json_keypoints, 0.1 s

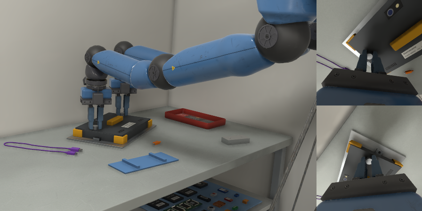R 738 -205 910, 0 0 -100, -71 -70 0, 18. L 708 4 909, 0 0 -100, -70 -71 0, 18. Base. Camera -156 1208 1317, 45 -86 -22, -88 -48 6
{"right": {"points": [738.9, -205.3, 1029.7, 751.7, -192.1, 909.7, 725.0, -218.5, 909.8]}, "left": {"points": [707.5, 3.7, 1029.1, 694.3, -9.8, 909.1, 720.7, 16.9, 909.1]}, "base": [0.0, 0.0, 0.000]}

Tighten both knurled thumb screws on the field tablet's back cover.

{"right": {"points": [738.4, -205.9, 1029.9, 748.5, -195.5, 909.9, 727.3, -216.3, 910.0]}, "left": {"points": [706.2, 3.2, 1029.5, 695.3, -7.5, 909.6, 716.4, 13.6, 909.5]}}
